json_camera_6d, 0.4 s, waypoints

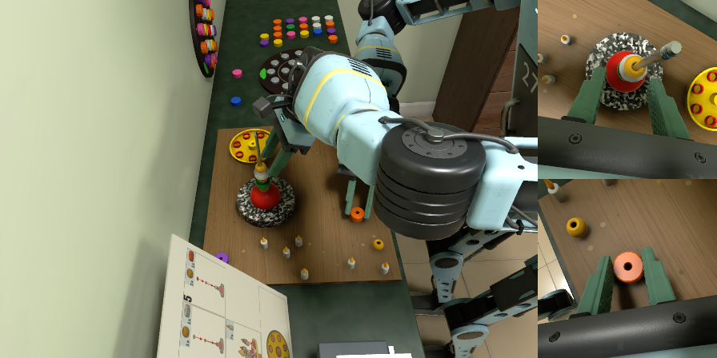R 189 67 807, -15 98 16, -95 -19 25, 29. L 4 -35 763, -39 68 62, -26 -73 64, 42. Base. Camera 1535, -8 -64 -77
{"right": {"position": [0.189, 0.067, 0.807], "rotation": [-0.272, 0.114, -0.956, -0.951, -0.186, 0.248], "gripper": 0.029}, "left": {"position": [0.004, -0.035, 0.763], "rotation": [-0.884, -0.088, -0.460, -0.259, -0.726, 0.637], "gripper": 0.042}, "base": [0.000, 0.000, 0.000]}

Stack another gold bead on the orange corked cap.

{"right": {"position": [0.190, -0.048, 0.830], "rotation": [-0.379, 0.083, -0.922, -0.891, -0.302, 0.339], "gripper": 0.001}, "left": {"position": [0.106, -0.001, 0.741], "rotation": [-0.784, -0.041, -0.620, -0.442, -0.665, 0.602], "gripper": 0.042}, "base": [0.000, 0.000, 0.000]}
